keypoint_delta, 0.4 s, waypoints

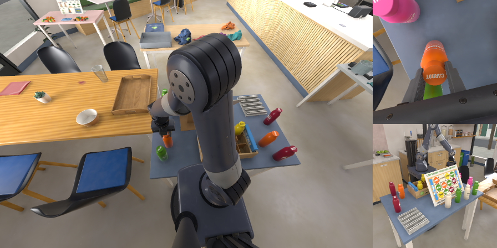R -114 621 327, 1 100 -1, 100 -1 9, 35. Base. Head -6 57. Camera 1602, 0 84 54, 100 0 0

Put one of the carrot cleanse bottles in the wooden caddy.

R507466500534500504464500498 B500500500 E500500
